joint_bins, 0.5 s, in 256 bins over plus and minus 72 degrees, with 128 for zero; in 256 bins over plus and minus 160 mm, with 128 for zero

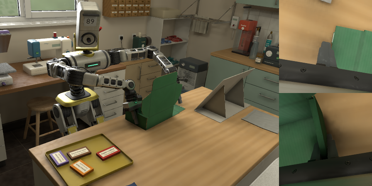R joints 100 12 -107 87 -106 69 78, 537 -2 27, 45 1 -90, 4 -100 0, 9. L joints 110 72 -119 96 -99 54 30, 519 414 26, 47 2 -88, 4 -100 0, 0. Torso joints 381. Base. Camera 1402 -932 756, -63 67 -40, 70 71 8

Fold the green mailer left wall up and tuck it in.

128 128 128 128 128 128 128 18 125 126 128 129 125 126 134 0 128 128 128 128
